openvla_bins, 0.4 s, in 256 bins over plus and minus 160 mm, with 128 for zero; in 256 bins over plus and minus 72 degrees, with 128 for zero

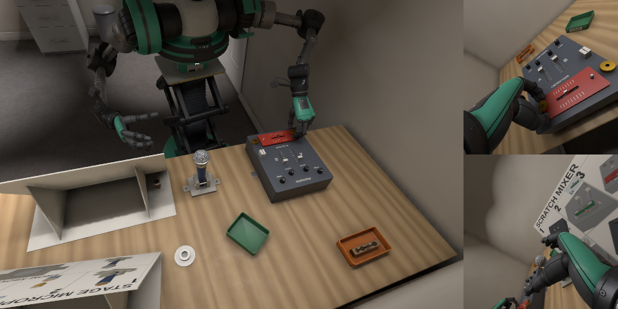R -249 -86 750, 100 -8 -4, 3 76 -65, 96, tips 15 -12 123, 21 106 124, 4 106 125, -13 107 122, -28 104 102. L 244 -94 955, -9 65 75, -31 -74 60, 33, tips 15 -23 124, 24 -71 126, 6 -71 125, -10 -40 66, -22 -39 60. Base. Camera 744, 8 -65 -76

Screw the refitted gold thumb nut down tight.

128 128 128 128 128 128 255 128 128 128 128 128 128 128 128 128 128 128 128 128 128 128 128 128 128 134 77 70 62 128 124 128 128 133 128 128 132 128 128 128 128 128 128 128 128 128 128
